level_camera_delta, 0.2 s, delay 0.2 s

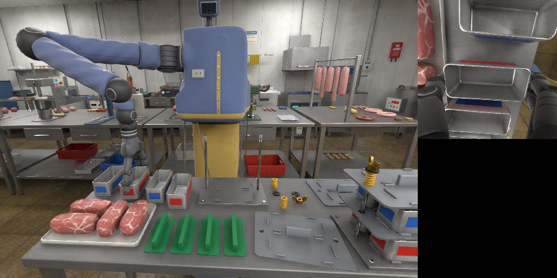R -319 419 787, 0 100 -1, 4 1 100, 152, tips 0 -93 175, 15 86 177, -15 87 178. Base. Camera 485, -1 31 95, 100 2 0

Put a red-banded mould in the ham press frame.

R511417475500485499490t500524508i500480505m500480505 B500500500
